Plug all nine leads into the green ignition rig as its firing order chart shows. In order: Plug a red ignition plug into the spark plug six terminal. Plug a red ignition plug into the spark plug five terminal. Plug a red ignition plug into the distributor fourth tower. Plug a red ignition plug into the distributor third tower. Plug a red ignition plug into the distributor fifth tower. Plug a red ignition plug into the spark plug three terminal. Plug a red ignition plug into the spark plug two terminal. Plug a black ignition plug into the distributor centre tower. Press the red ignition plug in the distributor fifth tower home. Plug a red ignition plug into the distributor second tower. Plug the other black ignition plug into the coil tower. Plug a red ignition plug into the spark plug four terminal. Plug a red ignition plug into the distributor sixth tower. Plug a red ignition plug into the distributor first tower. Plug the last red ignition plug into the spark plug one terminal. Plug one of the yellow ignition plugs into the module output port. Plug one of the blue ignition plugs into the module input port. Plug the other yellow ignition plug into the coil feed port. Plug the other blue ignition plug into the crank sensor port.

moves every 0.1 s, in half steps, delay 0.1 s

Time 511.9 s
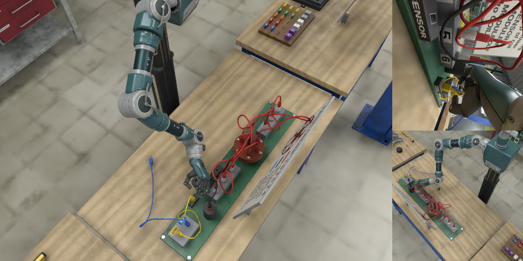C558 R479821381452554431580496441017t518525607i517570608m507543572r490541563l478539556e430725424

R462442536534492490500m500500502r500500502
R462452538536490490500l500500502
R462464536536490490500r500499501
R462472536535490488500r500499501l500500502
R460480536537490488500
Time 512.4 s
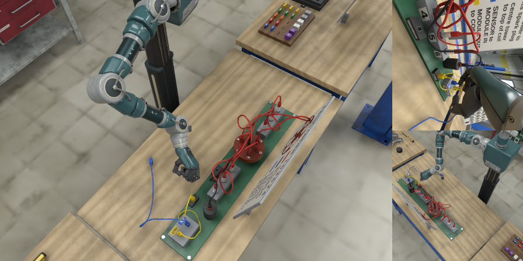C558 R469809390462577448585507448017t517525606i517569608m506543574r490541565l479539559e412702427

R458486536538490490500
R458492538536490490500
R456496538536490490500
R454498536536490492500
R454500536536490494500
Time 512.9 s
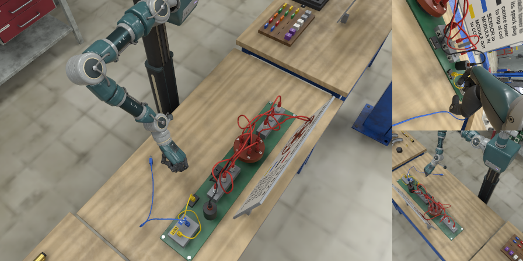C558 R460807400473592471590513459017t517525606i517569608m506543574r490540566l479539560e405690431

R456500536538490492500
R456500536538490492500
R456498536536490492500
R458500536536488492500
R456500534536488494500
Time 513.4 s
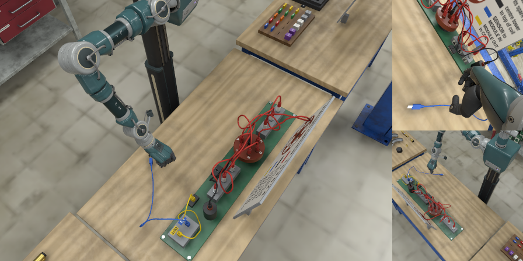C558 R447807411482598504595519475017t517525606i517569608m506543574r490540566l479539560e403681434

R456500534536488494500
R454500536536486492500
R450502538534484492500
R450508536532482490500
R453518532527478489500
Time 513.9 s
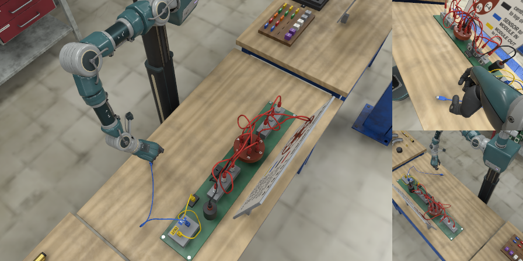C558 R433808422486593533598517494017t517525606i517569608m506543574r490540566l479539560e405684432

R463548522517478485500
R475578511507482484500
R488586503501488484500
R500576496497494488500
R506558496496496492500
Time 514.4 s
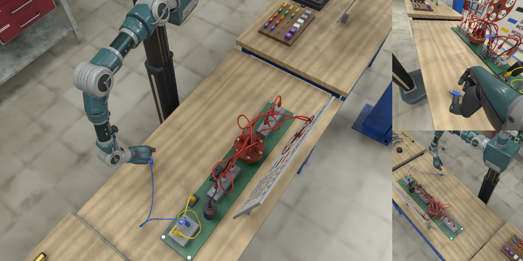C558 R426822426492591541599504511017t517525606i517569608m506543574r490540566l479539560e410702428

R504542498
R502526500498500498500
R500514502
R500506502
R502502502
